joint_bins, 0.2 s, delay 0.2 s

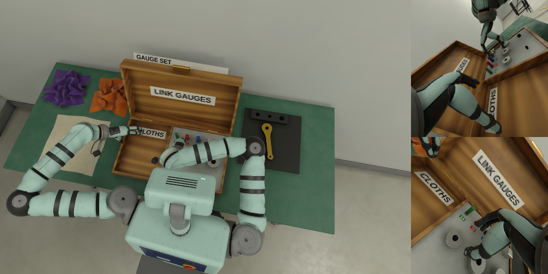R joints 119 21 -69 113 118 -129 158, 382 108 110, -2 0 -100, 100 7 -2, 49, tips 13 9 104, 18 70 105, 4 70 105. L joints 95 133 -83 131 164 -51 -44, 381 330 127, 15 -21 -97, -57 78 -26, 81, tips 13 10 103, 18 -89 104, 3 -90 105. Torso joints 149. Base. Camera 96 -82 1107, 35 9 -93, 25 -97 0

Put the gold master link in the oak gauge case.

112 152 139 143 129 122 117 153 128 128 128 128 128 128 128 128 128 128 128 127 128 128 128 127 255 128 128 128 128 128 128 128 128 128 128 128 128 128
